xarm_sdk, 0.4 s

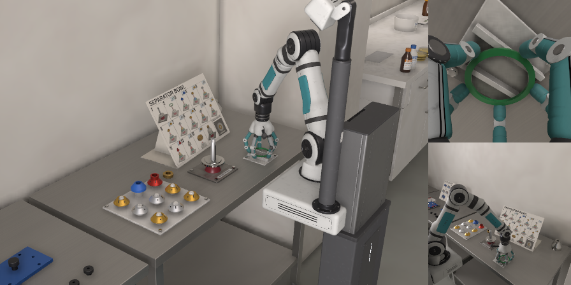R 450 -235 894, 0 0 -100, 96 -27 0, 82, tips 0 -48 147, 46 -15 147, 29 40 147, -29 40 147, -46 -15 147. Base. Camera -699 1648 2007, 54 -72 -44, -80 -60 1
arm.set_servo_cartesian([449.8, -235.3, 894.1, 179.9, 0.2, 74.4])
arm.set_gripper_position(438)
arm.move_thumb(0.0, -48.2, 146.5)
arm.move_index(46.1, -15.1, 146.7)
arm.move_middle(28.7, 39.5, 146.6)
arm.move_ring(-28.9, 39.9, 146.7)
arm.move_little(-46.4, -15.3, 146.6)
base.move(0.0, 0.0, 0.0)

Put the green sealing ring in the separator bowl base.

arm.set_servo_cartesian([451.6, -231.9, 922.4, 180.0, 0.2, 74.9])
arm.set_gripper_position(348)
arm.move_thumb(0.0, -40.2, 144.5)
arm.move_index(34.1, -11.1, 143.7)
arm.move_middle(20.7, 28.5, 143.6)
arm.move_ring(-21.9, 29.9, 143.7)
arm.move_little(-34.4, -11.4, 143.6)
